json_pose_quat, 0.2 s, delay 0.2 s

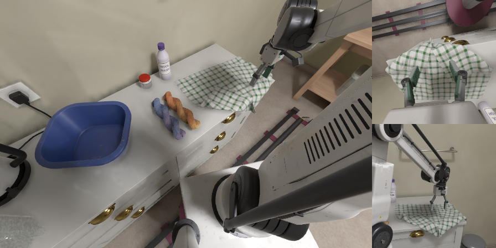R 467 -240 943, 0 0 -100, -42 91 0, 79. Camera 46 186 1386, 51 -11 -86, -21 -98 0
{"arm": {"position": [0.467, -0.240, 0.943], "rotation": [0.001, 0.217, -0.976, 0.002], "gripper": 0.079}}

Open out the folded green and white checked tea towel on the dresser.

{"arm": {"position": [0.579, -0.180, 0.916], "rotation": [0.000, 0.191, -0.982, -0.001], "gripper": 0.105}}
